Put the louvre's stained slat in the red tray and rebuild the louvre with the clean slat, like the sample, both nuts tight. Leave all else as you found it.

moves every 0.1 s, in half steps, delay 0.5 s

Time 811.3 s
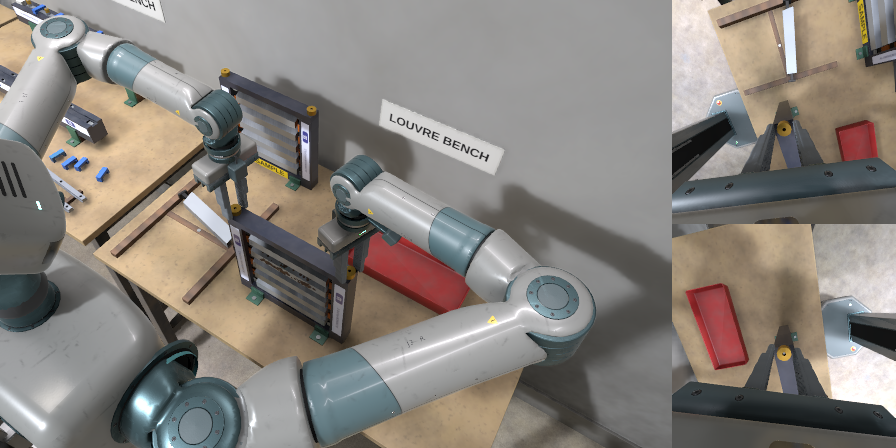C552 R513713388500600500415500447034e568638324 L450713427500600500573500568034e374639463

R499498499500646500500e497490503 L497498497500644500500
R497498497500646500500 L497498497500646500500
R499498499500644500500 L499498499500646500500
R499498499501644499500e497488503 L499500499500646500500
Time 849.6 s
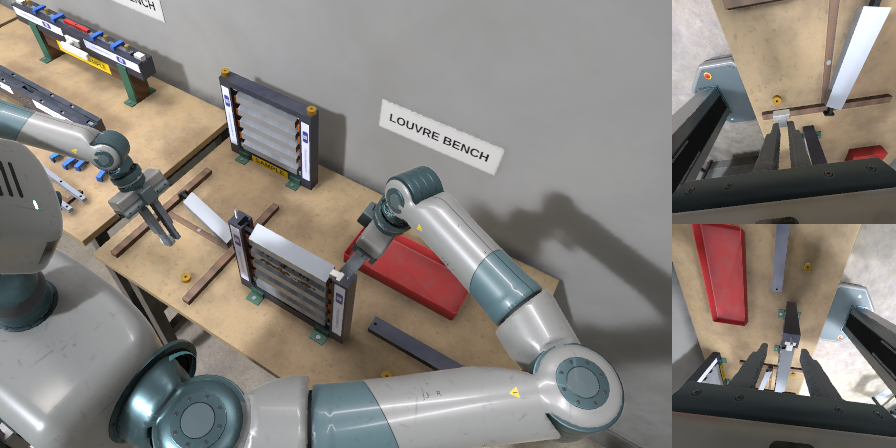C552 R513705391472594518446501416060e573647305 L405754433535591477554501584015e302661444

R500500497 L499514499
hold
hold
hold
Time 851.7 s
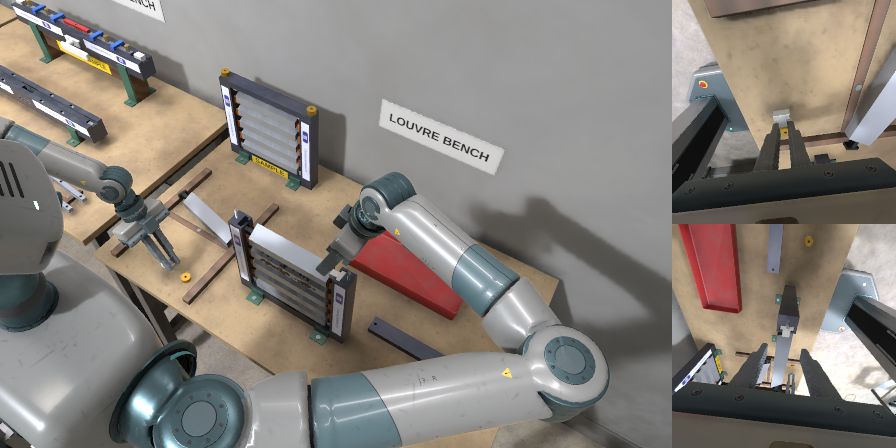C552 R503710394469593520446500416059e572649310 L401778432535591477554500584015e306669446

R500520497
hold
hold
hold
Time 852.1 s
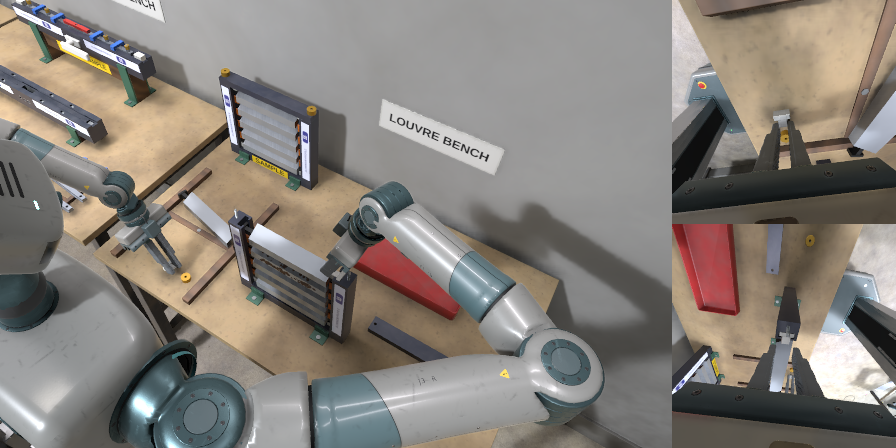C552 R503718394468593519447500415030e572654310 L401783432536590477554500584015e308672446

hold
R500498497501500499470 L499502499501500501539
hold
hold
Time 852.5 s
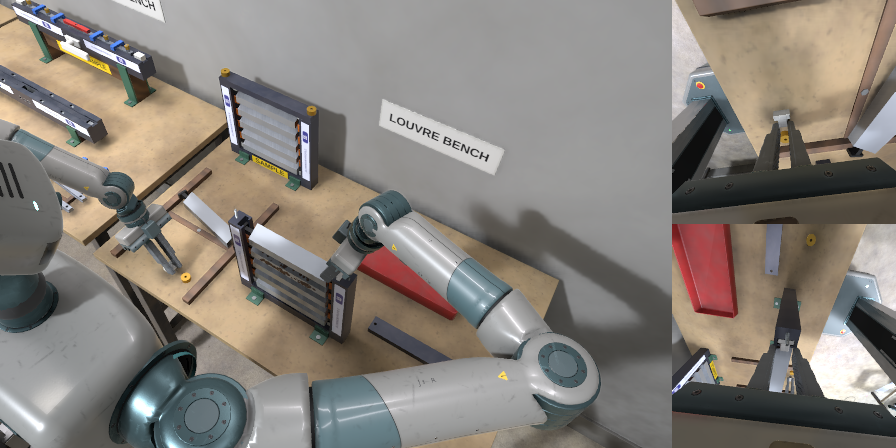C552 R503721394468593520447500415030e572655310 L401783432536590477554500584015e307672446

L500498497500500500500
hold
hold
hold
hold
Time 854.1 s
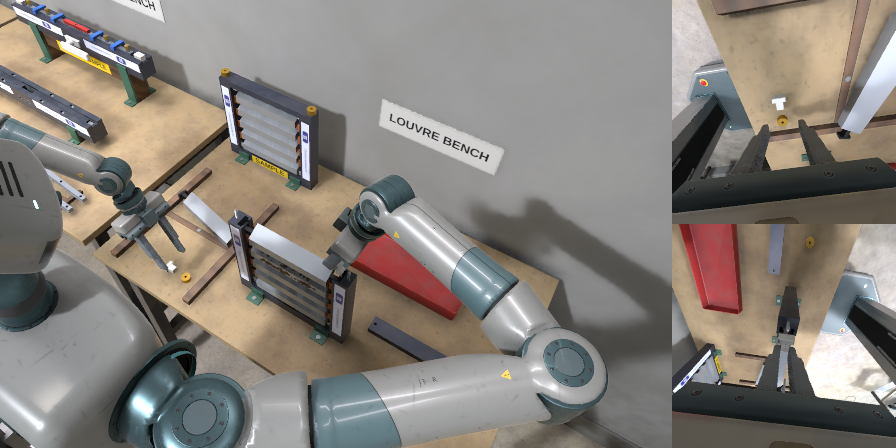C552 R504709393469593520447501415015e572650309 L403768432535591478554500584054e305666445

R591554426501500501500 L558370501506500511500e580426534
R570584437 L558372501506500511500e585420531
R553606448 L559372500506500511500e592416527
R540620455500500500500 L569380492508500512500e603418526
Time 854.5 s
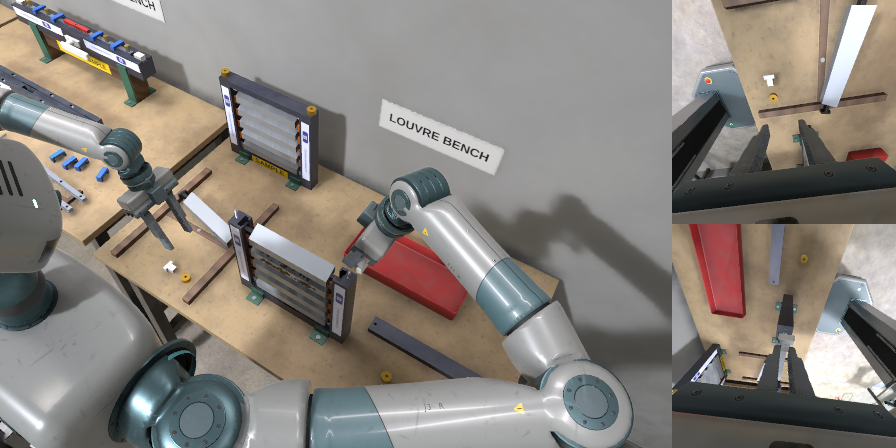C552 R515699385468592520447500415015e573646295 L412746433529594482553500585054e311658450

R532626459501500501500 L580392480508502512500e623416522
R531626460 L596416465508502512500e648420518
R531626460501500501500 L608440452508500512500
R531626460501502501500 L616460440508500512500
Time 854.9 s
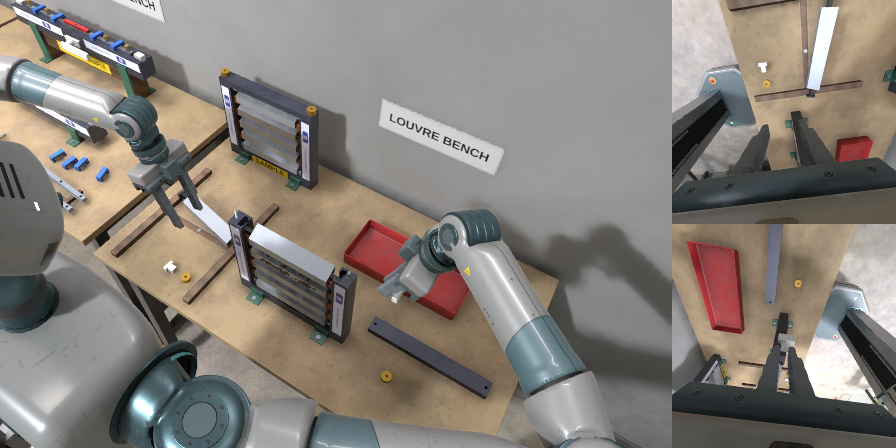C552 R531707373467592521447500415015e572651276 L422725433523596486553500585054e324646456

R529628462 L618472435508500512500
R528626463501500501500 L620478433508500510500
R525626463 L620482433508500510500e675460467
R521622471 L620482433508500510500
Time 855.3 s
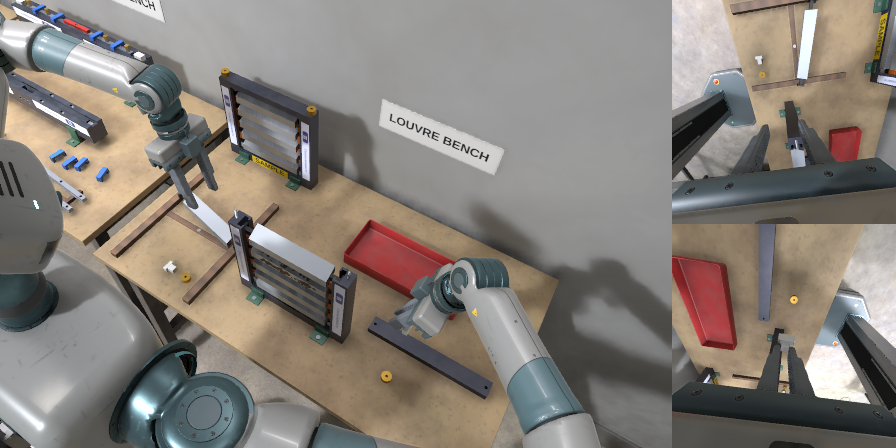C552 R537727367466591522447500415015e571657268 L435707431516598490554500584054e343632460

R516620477e502530521 L616482435508500510500
R511608485 L602492441506500508500
R504592493 L583502453506500505500
R500562497 L551508471
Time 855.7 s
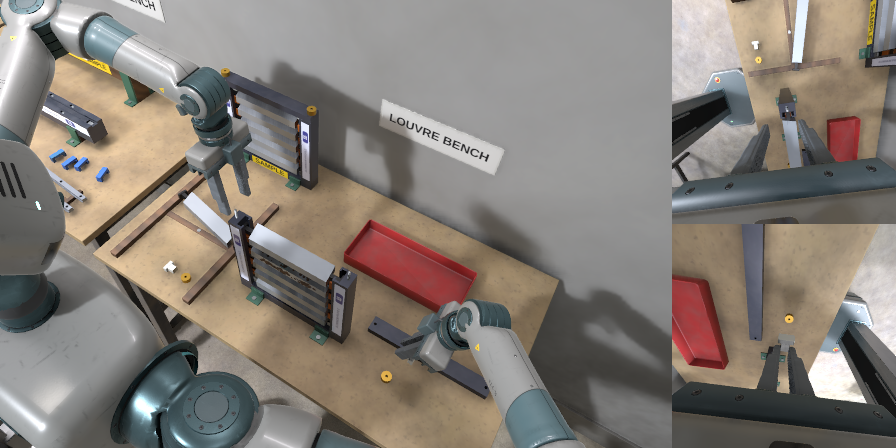C552 R543751360464591522447500415015e569664264 L458701420507600495554500584054e380621459

R496534499 L523508486
R496512499
L497502497
hold
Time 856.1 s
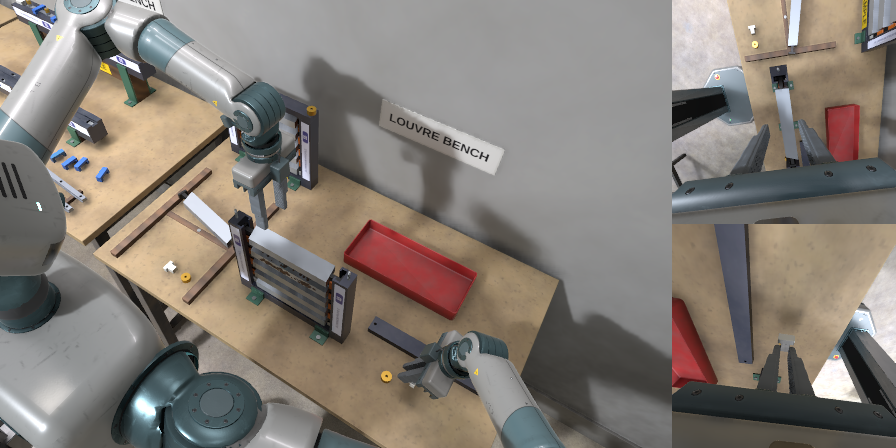C552 R546769356464590522447500415015e569668266 L475699411501600499553501584054e400617452

hold
hold
hold
hold
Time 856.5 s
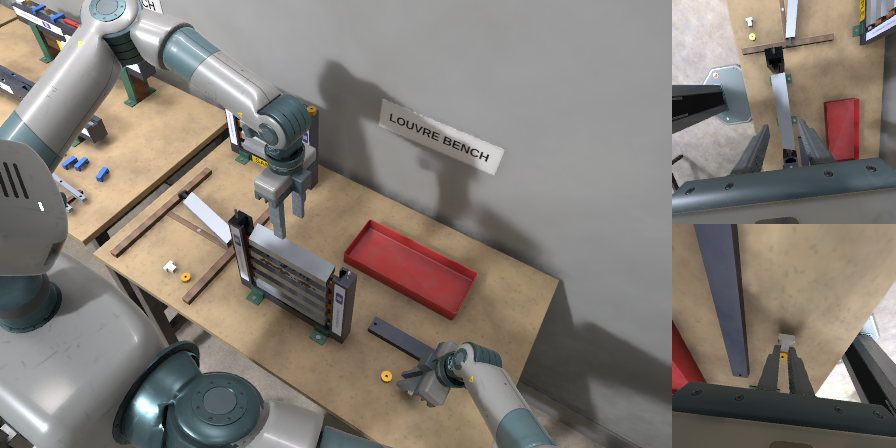C552 R546778356464591522447500415015e569671269 L482700407500600500554500584054e408618449

hold
R494496500 L494498500
L493498502
R496496502
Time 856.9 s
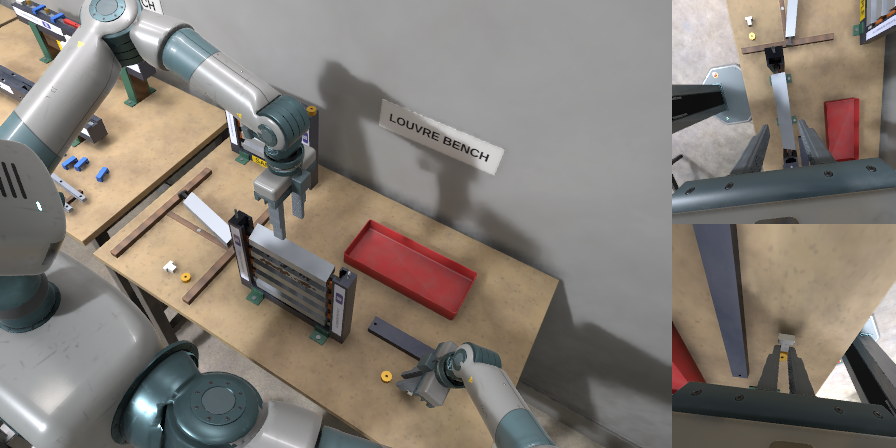C552 R547778356464591522447500415015e569671269 L482700407500600500554500584054e408618449

hold
hold
hold
hold
hold
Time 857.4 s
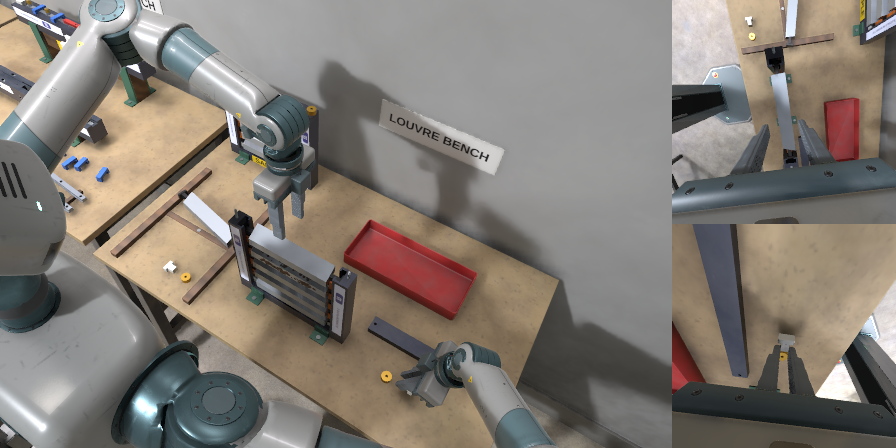C552 R546778356464591522447500415015e569671269 L481700407500600500554500584054e408618449

hold
R496512499503498500500 L497512497
R496524499503496500500 L497530497
R496530499 L497560497
R499524499 L499582499
R496516499 L497594500
L497594500500500500500e522556506
L496588499e521552503
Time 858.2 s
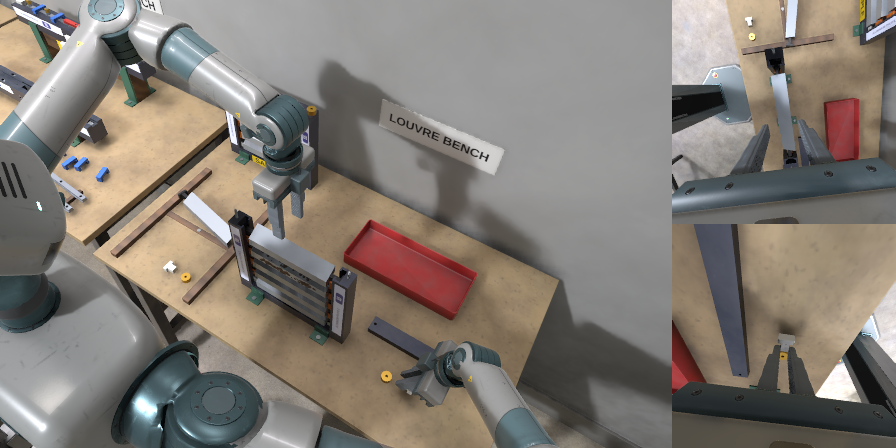C552 R546778356464591523447500415015e569671269 L481701408500600500554500584054e408618449

L499578499e516546503
R499500499 L499560499
L497540500
L496522499
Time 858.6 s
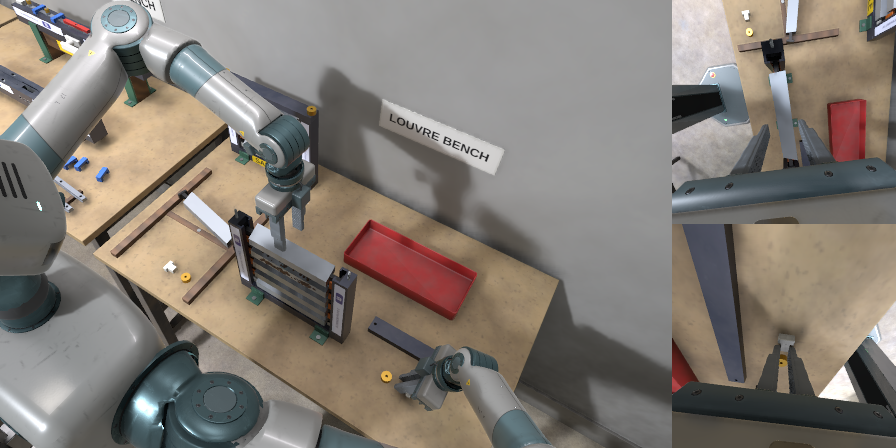C552 R546783356464590523448501414015e569673270 L481713407500600500554500584054e410625450

hold
hold
hold
hold
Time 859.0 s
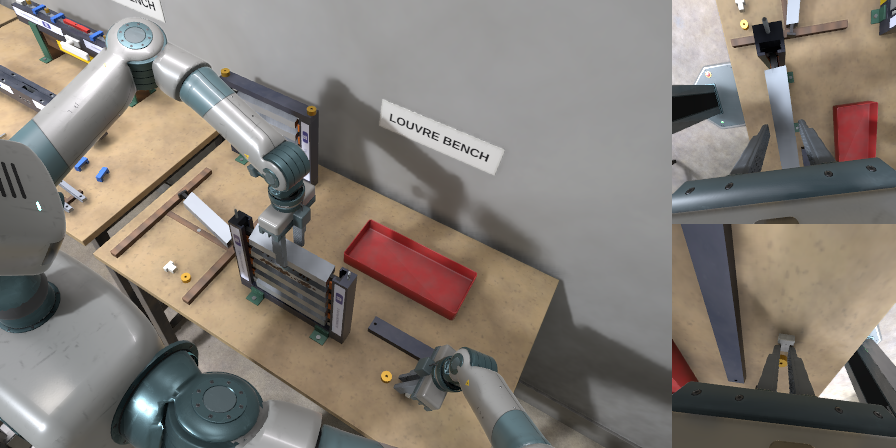C552 R546783356464590523448501414015e569673270 L481726407500600500554500584054e413633451

hold
hold
L500498500
hold
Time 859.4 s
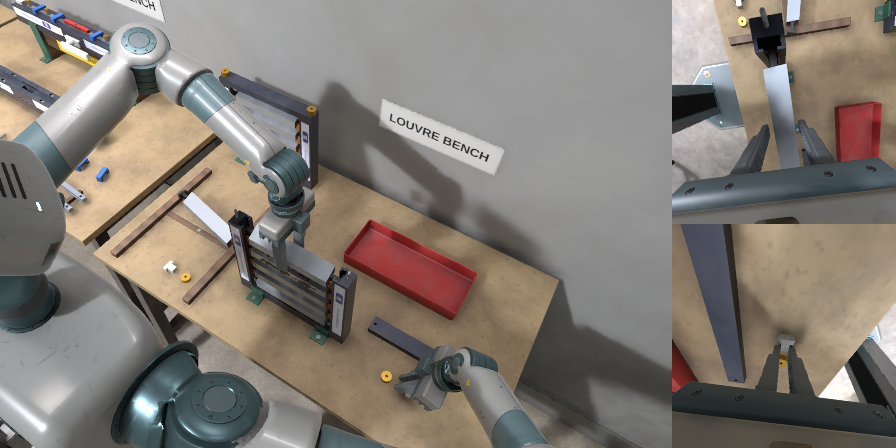C552 R546783356464590523448501414015e569674270 L481729407500600500554500584054e413635451

hold
hold
R499500499499500499515 L499498499500500500460
L499498499500500500460
L497498500500500500460
L496498499
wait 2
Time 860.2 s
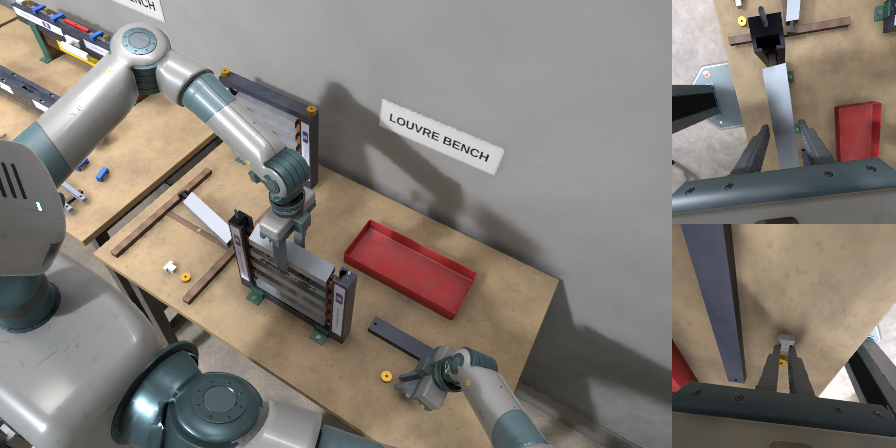C552 R546783356464590523448501414015e569674270 L482729407500600500554500584054e414635451

L497498500500500500490
L497498500500500500490
L497498500500500500490
hold
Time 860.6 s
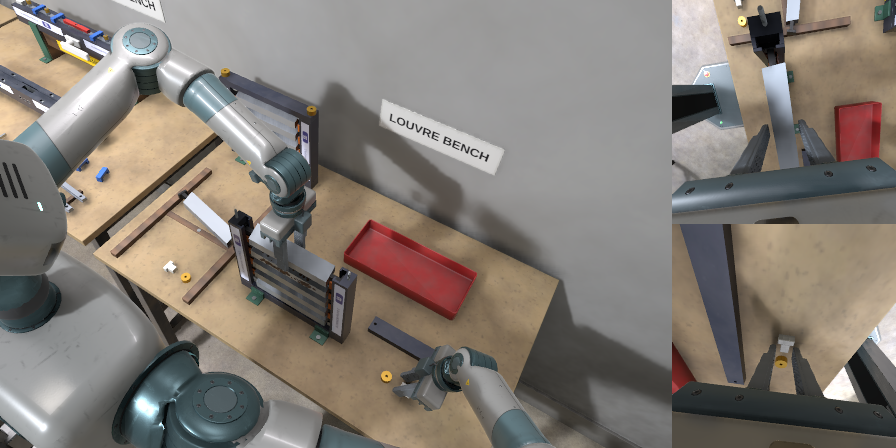C552 R546783356464591522448501414030e569674271 L482729407500600500554500584054e414635451

hold
hold
R497488500 L499484499
R497478500 L499466499
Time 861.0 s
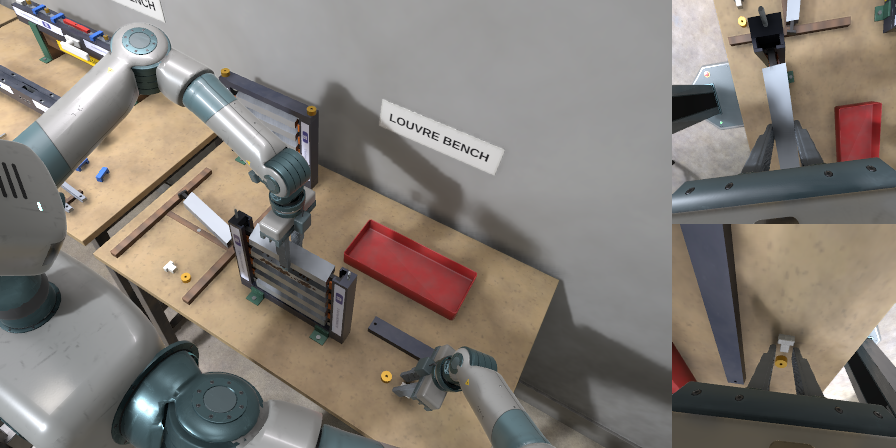C552 R546783356464591522448501414030e569674271 L482729407500600500554500584035e414635451

R496458502501500499500 L499446499
R493438502 L496432499
R490420505500500497500 L496412499
R489408509497500494500 L494394500
R482404516495500493500 L486378506e471432493
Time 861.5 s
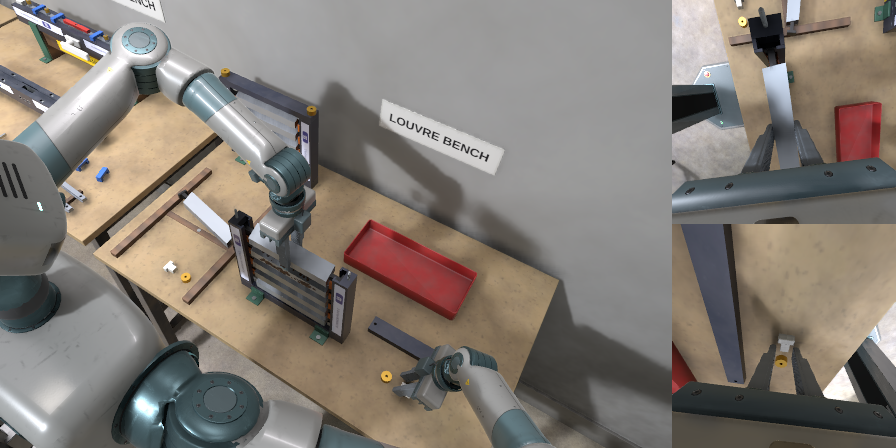C552 R546782356464591522448501414030e569673271 L482728407500600500554500584035e413635451

R478404521494500492500 L472378516e457430496
R476406524494500492500 L441406536e427448512
R473406527492500490500 L408444554e398474529
R472406528492500490500 L386476569e379496539
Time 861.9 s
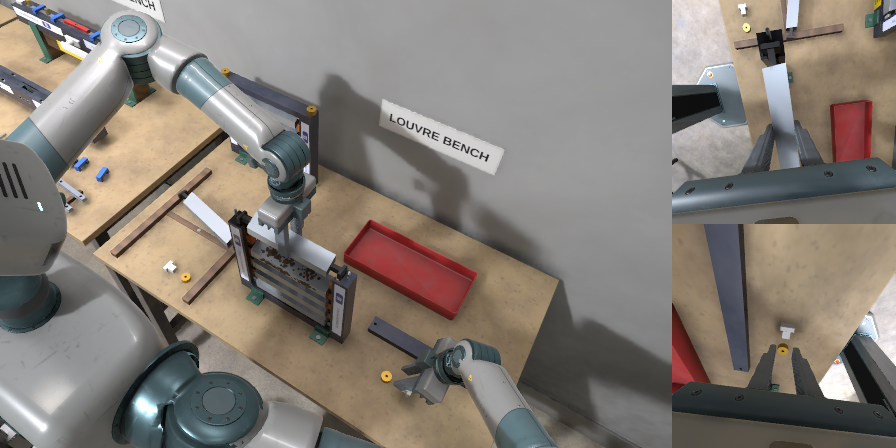C552 R545772357465591523448502414030e569670267 L482717407500600500554500584035e412629451

R473404530492500490500 L375492576e366508541
R473406527494502489500 L374500577e360514535
R473406527494502489500 L375502576e360518527
R473406527494500489500e511468553 L375500576e357520519
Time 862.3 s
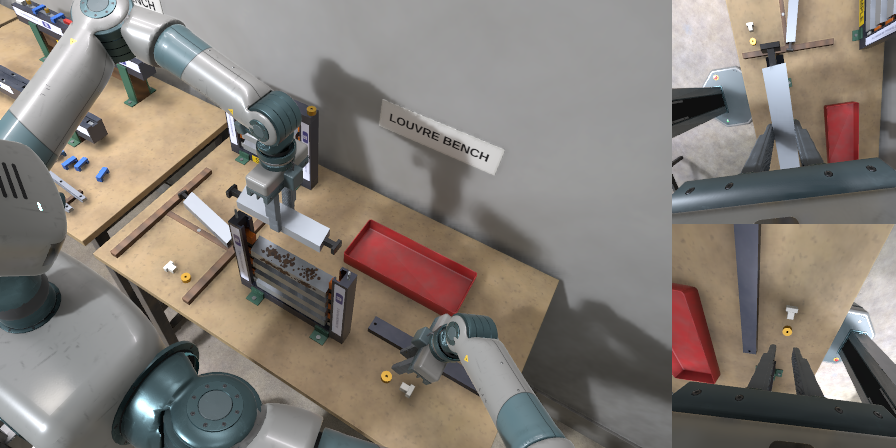C552 R542757360469593520448501415030e570665267 L476699411500600500554500584035e404618450

R473406527492500490500 L375500576e355524512
R473406527492500490500 L374500577e354526503
R473406527492500490500 L374500577e355530496
R470408530492500488500 L374500577e358532487
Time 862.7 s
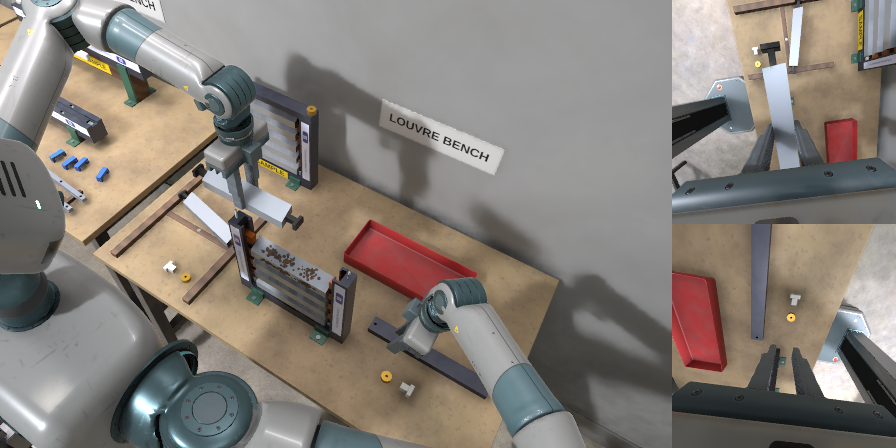C552 R538741365475595516448501415030e571661271 L456697423501600500554500584035e382617457

R466410531492500488500 L375504576e363538481
R458420535492502488500 L382524571e374544478
R450430541491502489500 L391550564e391550477
R437448548491500489500 L417584547
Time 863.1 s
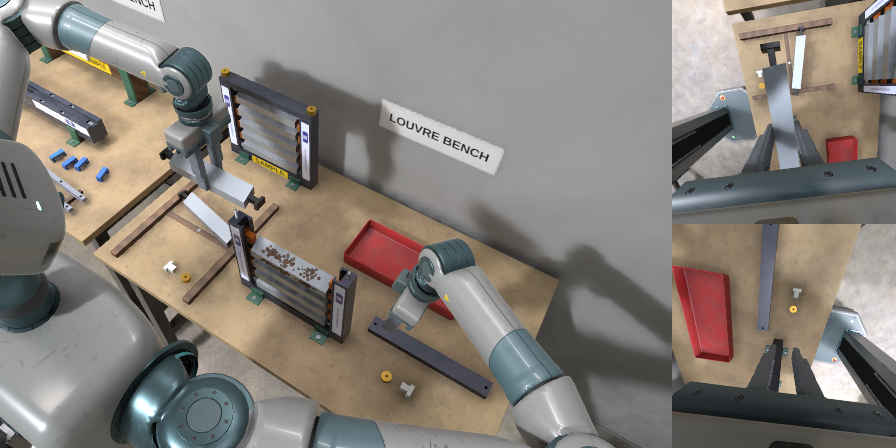C552 R534726370481597513447501415030e573656279 L436698436501600500554500584035e357621459

R430466553491500489500 L445612531
R423480555494500489500 L468632517
R421490555494500489500 L479640508
R421496552494500489500 L483642504e500564508
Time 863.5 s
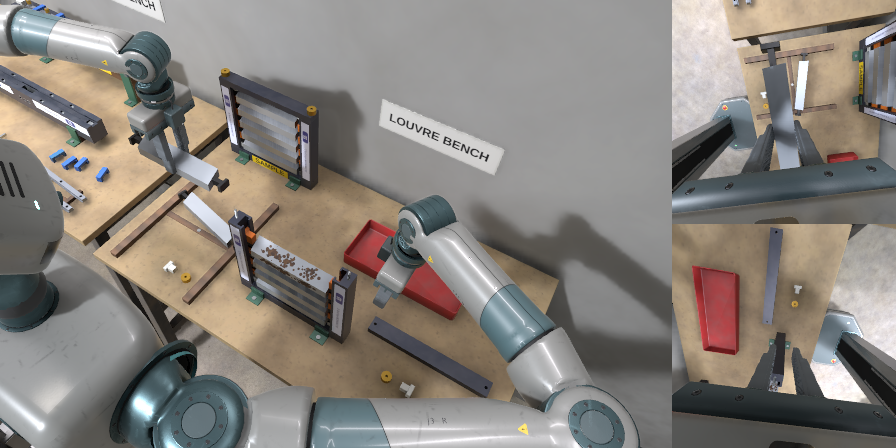C552 R528712375488599509447501415030e573649291 L416700449500600500554500584035e333627456

R423502549495500490500 L485640502e503558508
R438514539495502493500 L486640504
R457526526 L487638502
R478526512 L492636500
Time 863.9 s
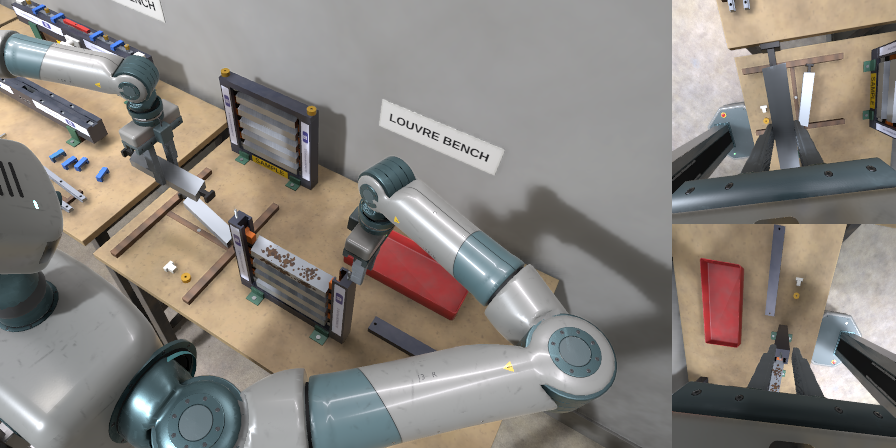C552 R515706386495600503447500415030e570642316 L406722455499600500554501584035e323640455

R492518503 L494628497e525562509
R499508499 L497614497e527554509
L497596497e522548506
L499566499e517532505
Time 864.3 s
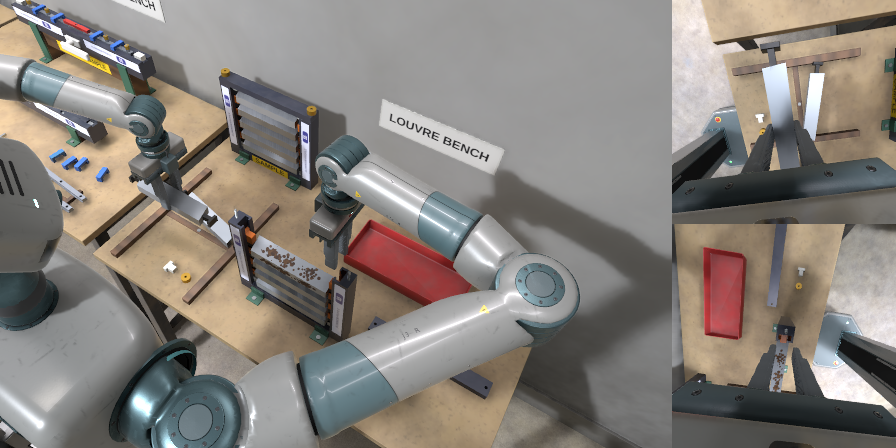C552 R505707392500600500446500416030e566640331 L404743455500600500554501584035e323648456

L499538499
hold
hold
hold
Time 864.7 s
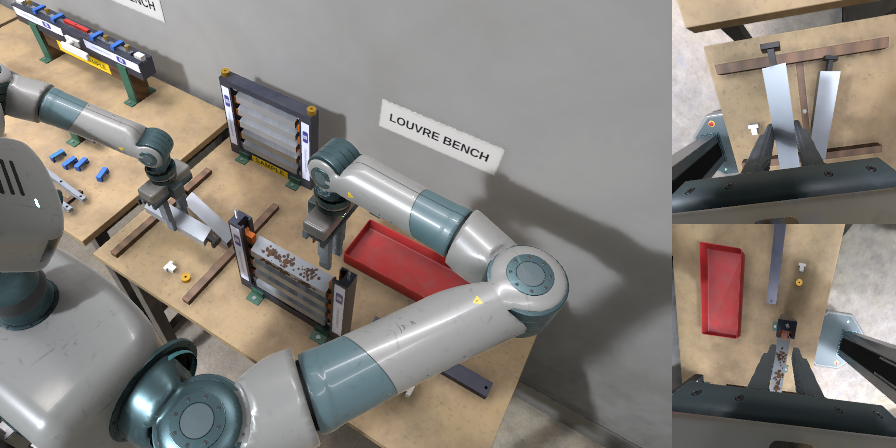C552 R503710394500600500446500416030e564642335 L403764456500600500554500584035e326658457

hold
hold
hold
R501500496 L501496496
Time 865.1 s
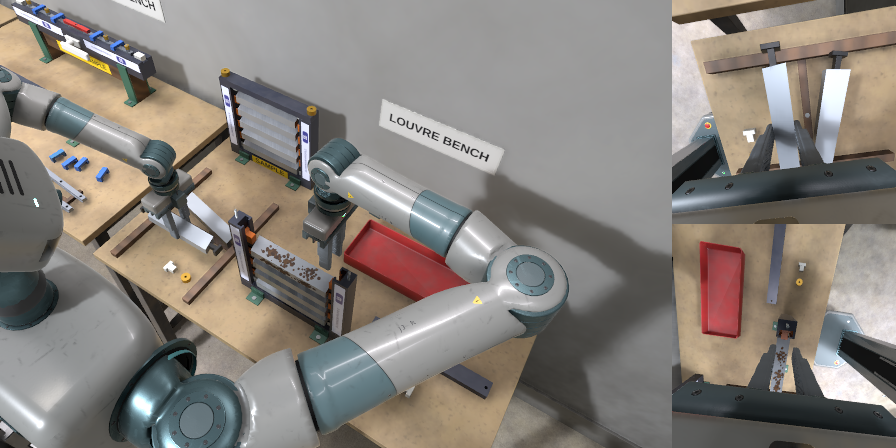C552 R503710394500600500446500416030e564642335 L403771456500600500554500584035e328663458

hold
hold
hold
L501498499
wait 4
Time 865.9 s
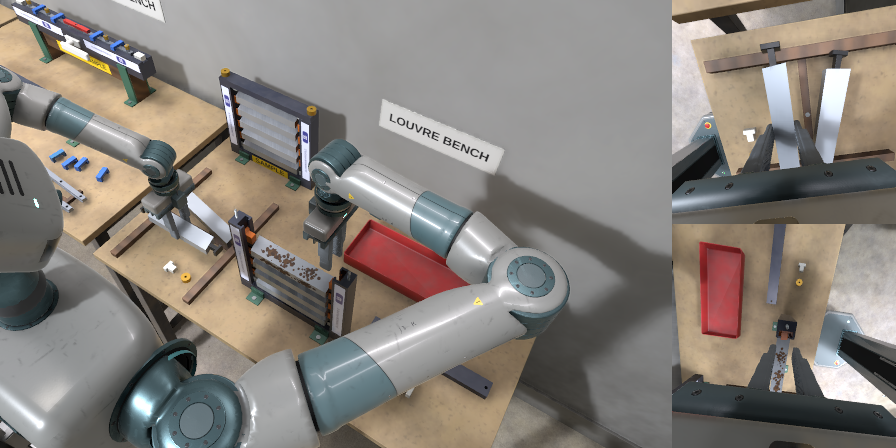C552 R503711393500600500446500416030e565642335 L403771456500600500554500584035e328663458

hold
R500514497 L500512497
R500532497 L500528497500500497500
R500560497e498532509 L500548497
R501576499501498499500e499538507 L499556499
R501584499 L500548497
R500582497 L499534499
R500566497500500500500
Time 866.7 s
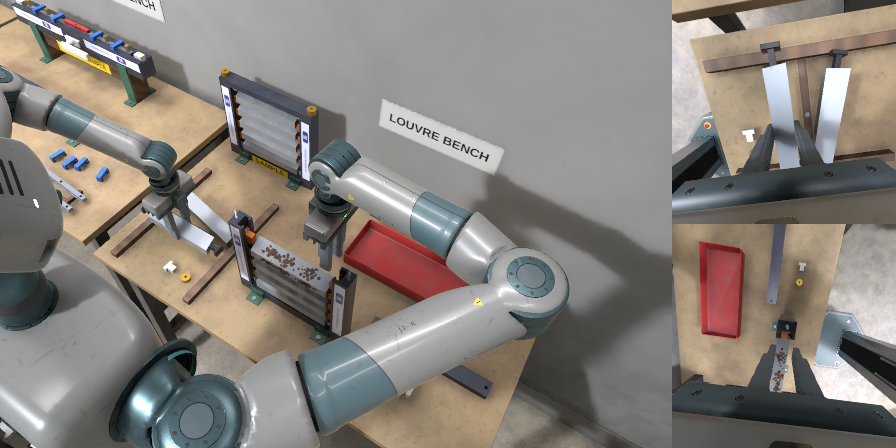C552 R503712393500600500446500416030e565642335 L403772456500600500554500584035e329663458

R498546496 L500506497
R500524497
L500500497
hold
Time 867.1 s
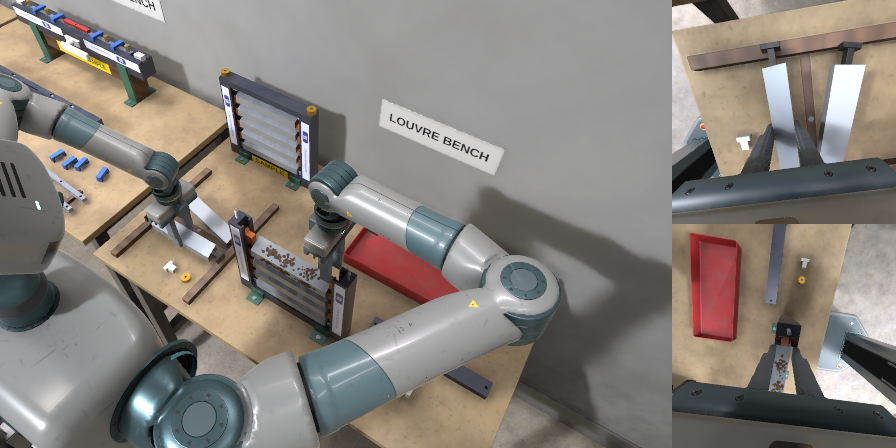C552 R504724394500600500447500415030e565648335 L403781456501600500554500584035e330668458

R500500497
hold
hold
R499498499500500500470 L500500497499500499519
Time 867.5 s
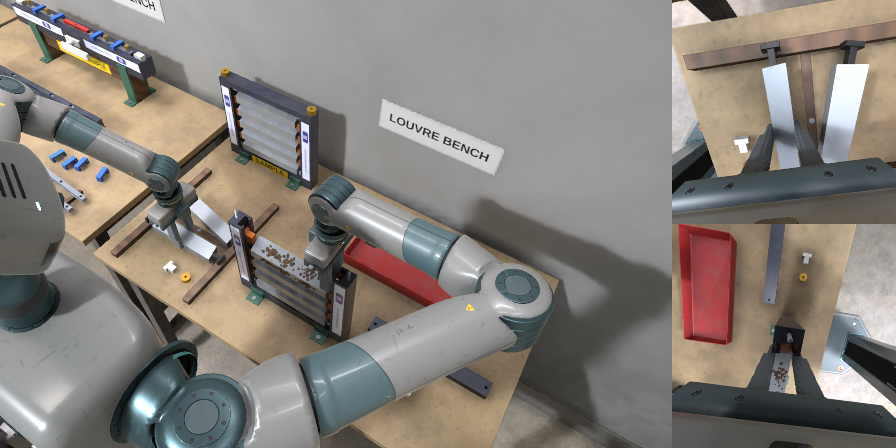C552 R503732394500600500447500415030e565654336 L403782456500600500554500584035e331669458

hold
hold
hold
hold
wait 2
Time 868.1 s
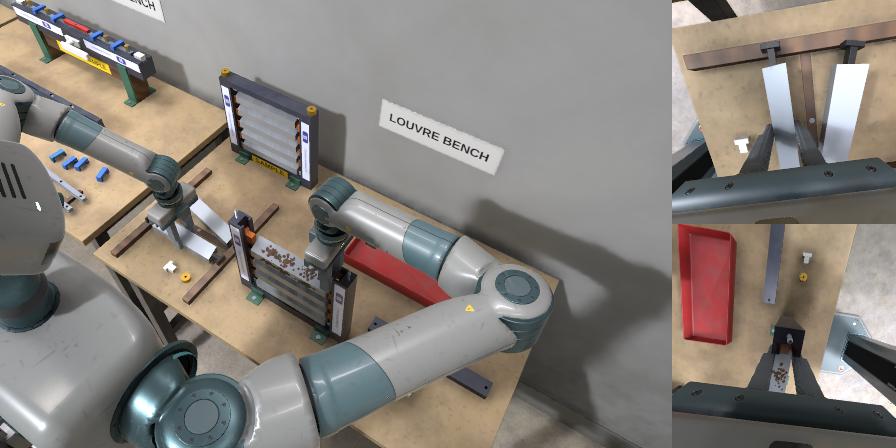C552 R503732393500600500447500415024e565654336 L403782456500600500554500584053e331669458

hold
R500484497 L500488497
R500466497 L500474497e501486501
R500448497 L503450497e496472502
R500438497 L505430494e493462502
R500432497 L514412491e494454503
R499426499 L521402486
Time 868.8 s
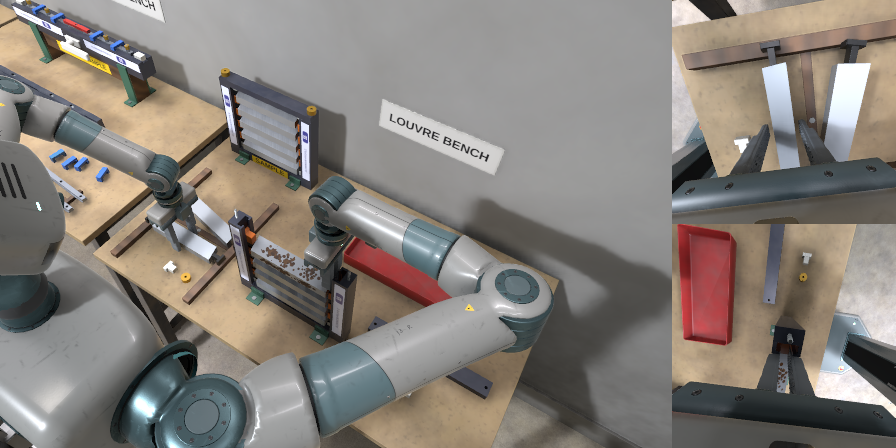C552 R503732394500600500447500415015e565654336 L403782456501600500554500584054e331669458

R500414497 L532398480
R503402494 L537398474
R518396484 L541400472
R539400468 L542400471
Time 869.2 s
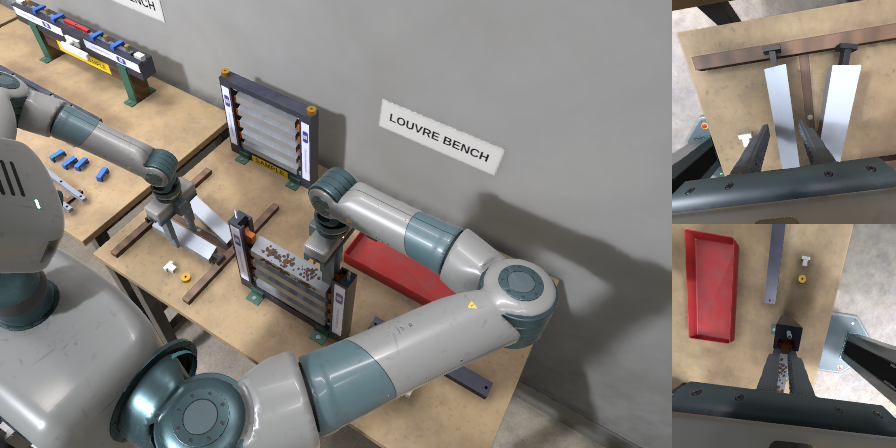C552 R503726393500600500447500415015e565650336 L404776455501600500554500584054e329665458

R570430447e525470412 L542400471e539448511
R594462432e534492385 L544400469
R611492419e536516368 L545400471
R615508415501500501500e530526360 L545402471
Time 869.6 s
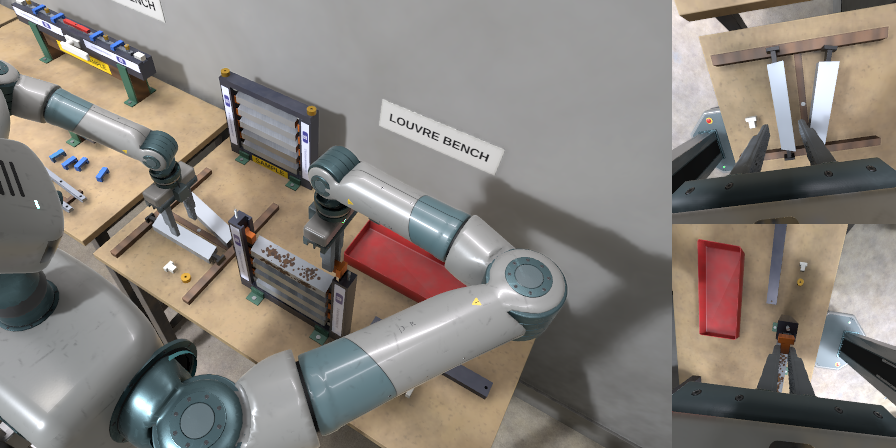C552 R504712394500600500447500415015e565642335 L408760453501600500554500584054e330658459

R609532418 L545402471
R598556421 L542402471
R580584432 L542402471
R565604440500500500500 L544404469
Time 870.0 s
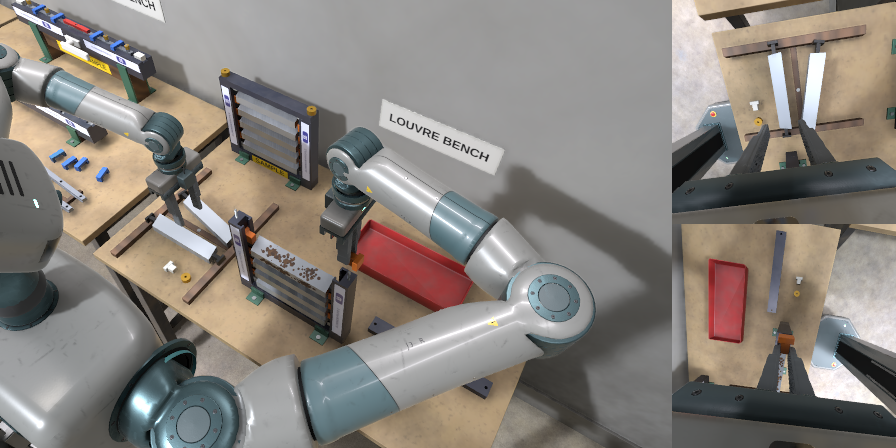C552 R513699387500600500447500415015e568636322 L415744449501600500554500584054e334650460

R554616446 L552410466
R550622448 L559418462
R548624449e494544438 L571436454e591450498
R547624451 L578454447
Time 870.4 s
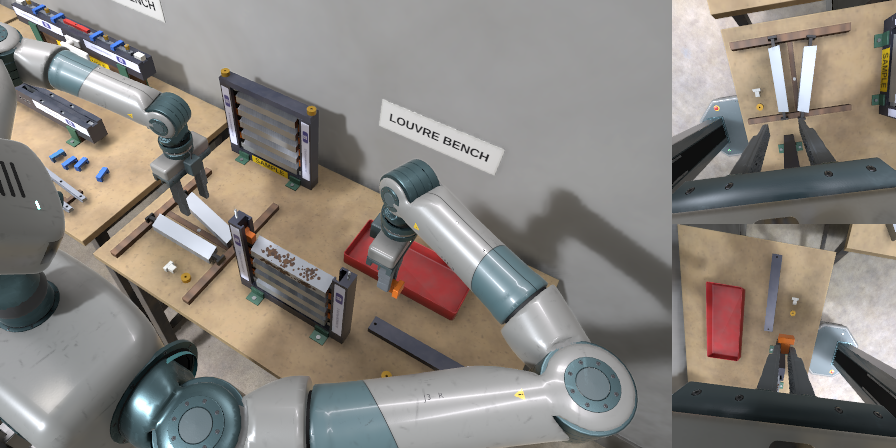C552 R532703374499600501447500415015e573642299 L423727444501600500554500584054e341641461

R547624451501500501500 L585472442501500501500
R546624450 L588484442
R544624451 L589492440500500500500
R543622453 L586498443
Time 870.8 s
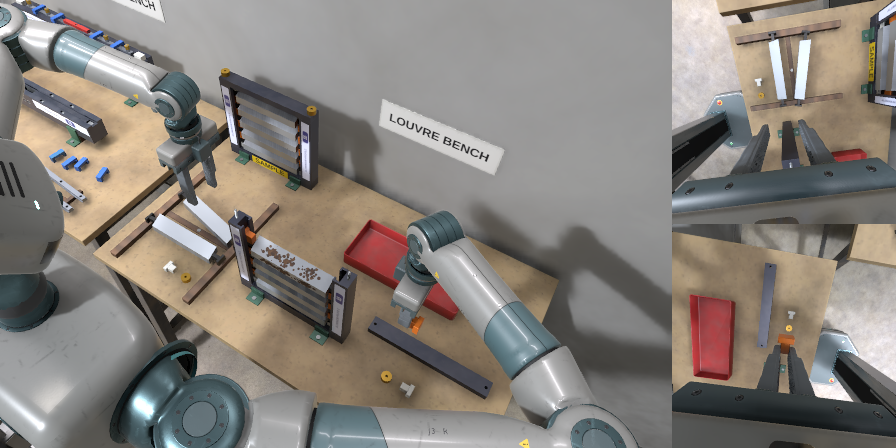C552 R542722365498600501447500415015e573652285 L431712439501600500554500584054e350632461

R536622460 L568514454e589500488
R527620468e497530500 L546526467e568510491
R516612479 L525528482
R507596490 L510520492
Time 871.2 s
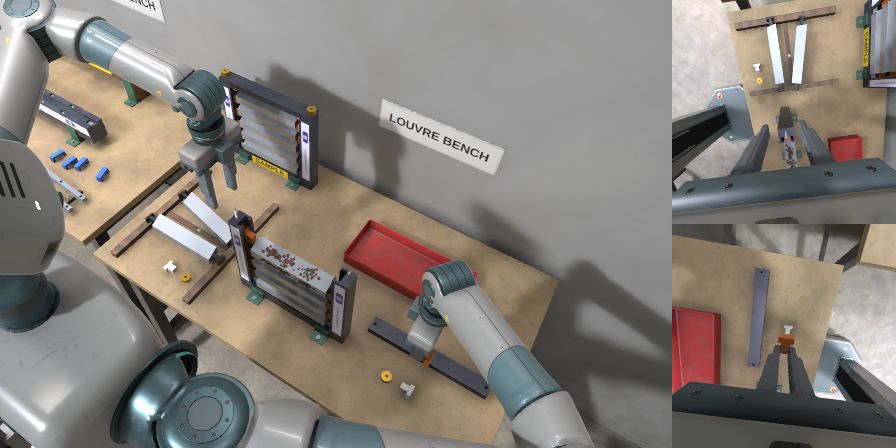C552 R550743357497600501447500415015e572659275 L445706430500600500554500584054e367626461

R501566496
R499536499
hold
hold
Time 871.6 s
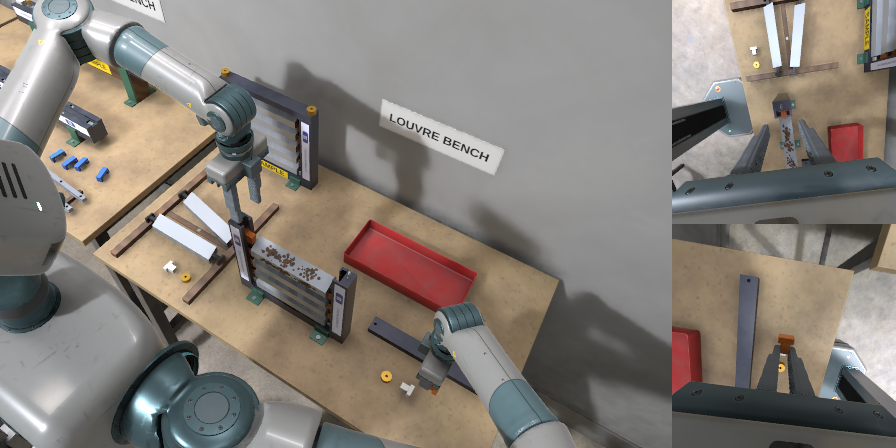C552 R557764350497600501447499415015e571665271 L458708422500600500554500584054e383625459

hold
R497498500
hold
hold
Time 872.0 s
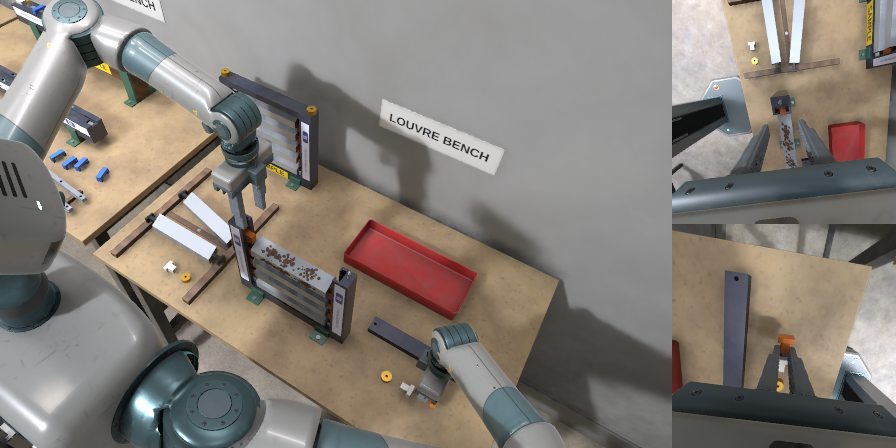C552 R558778349498600501447500415015e571669274 L460711421500600500554500584054e385627459

hold
L496498499
R497496500 L494498500
L494500500
R496496502 L494500500
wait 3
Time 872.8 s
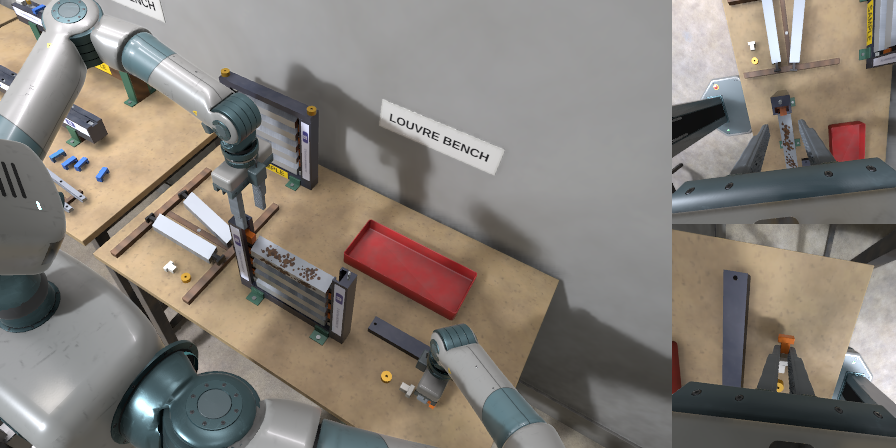C552 R558778349498600502447500415015e571669274 L460710421500600500554500584054e385627459

hold
hold
hold
R499512499 L496514499500500500476
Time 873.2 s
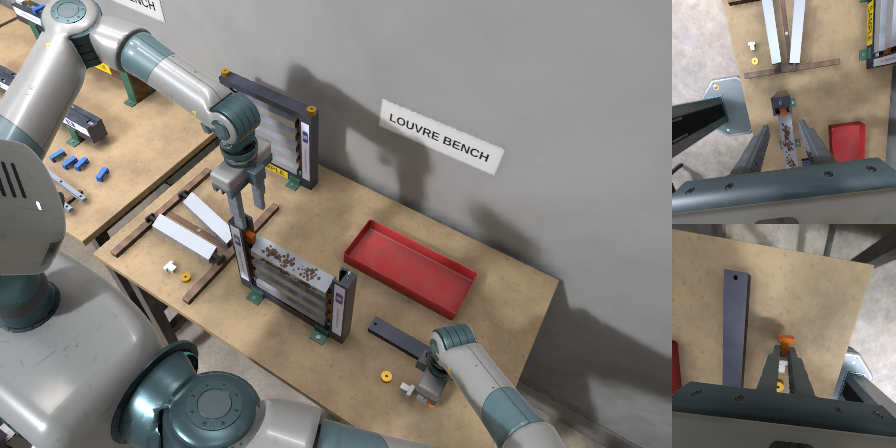C552 R558778349498600501447500415015e571669274 L459711421500600500554500584054e385627459

R499524499 L497532500
R497530497 L497558500
R499524499 L497576500
R497514500 L499584499
L497582497e517550505
L497566497
R497502497501500501500 L496546499
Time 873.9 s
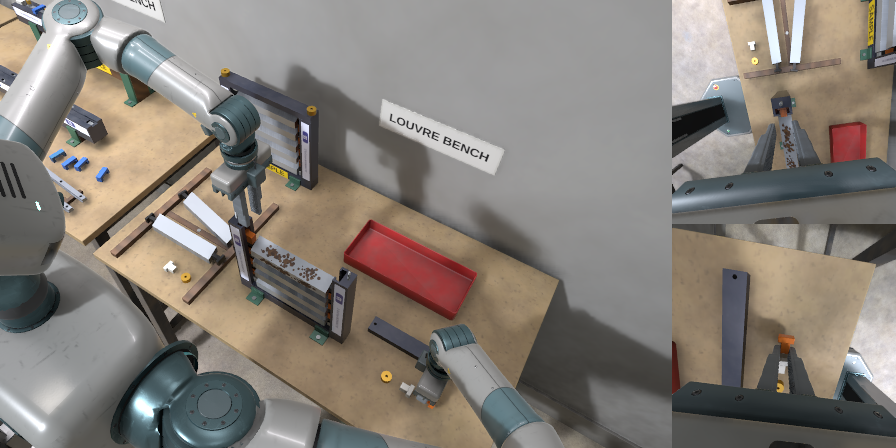C552 R558780349498600502447500415015e571670275 L459713421500600500554500584030e385628460

L497524500
L497510500
hold
hold
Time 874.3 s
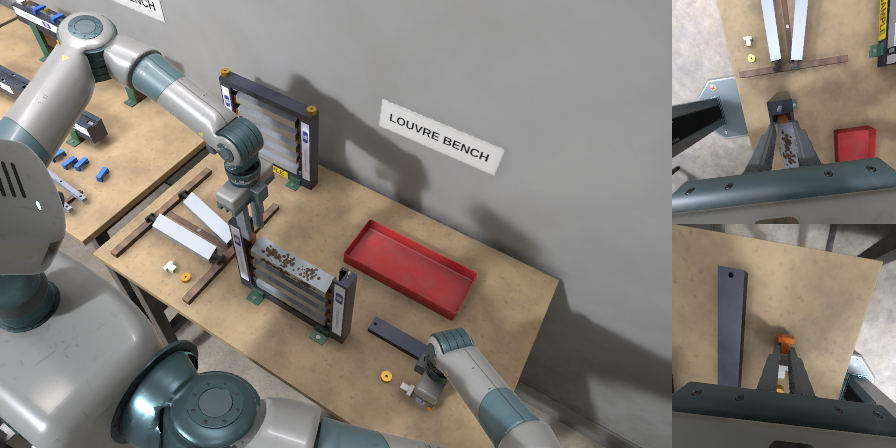C552 R558783349498600501447500415015e571671276 L459726421500600500554500584030e387637461

hold
R497502497501500501539 L499498499500500500470
hold
hold
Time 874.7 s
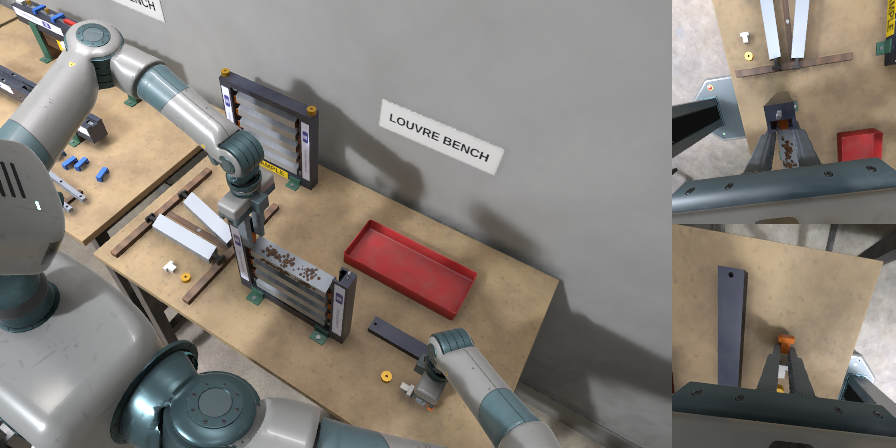C552 R558783349498600502447500415015e571671276 L459732421500600500554500584030e388640461

R497498500500500500500
R497496500
hold
hold
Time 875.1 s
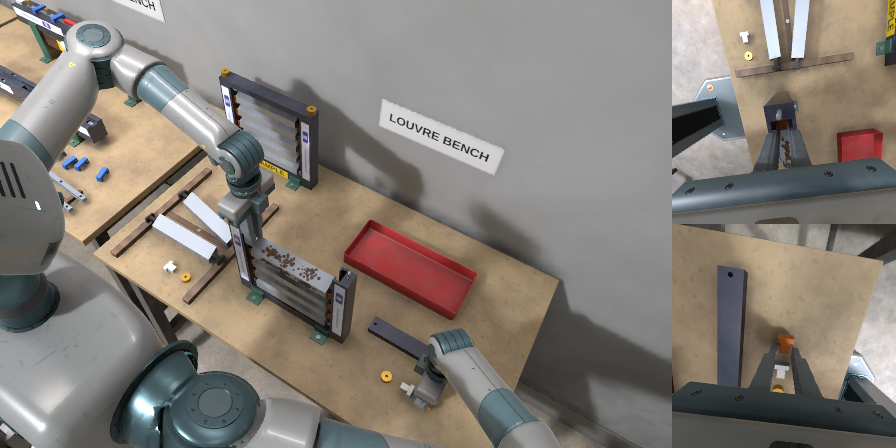C552 R558783349498600502447500415042e571671276 L459732421500600500554500584015e388640461

hold
R499484499 L499484499
R497464500 L499466499
R493430505 L499448499
